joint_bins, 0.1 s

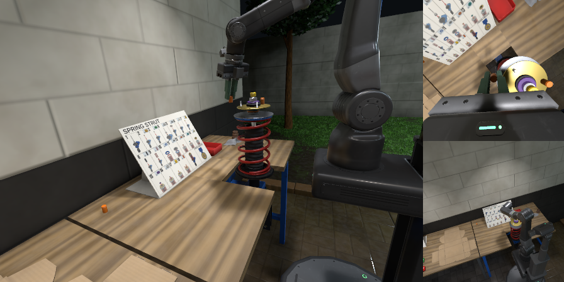R joints -17 13 99 -13 59 -125, 480 18 349, 22 -13 -97, -53 -85 -1, 15. Torso joints 518. Base. Camera 165 751 418, 47 -83 -30, -88 -47 -8

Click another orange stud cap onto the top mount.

133 122 128 130 132 119 0 128 128 128 128
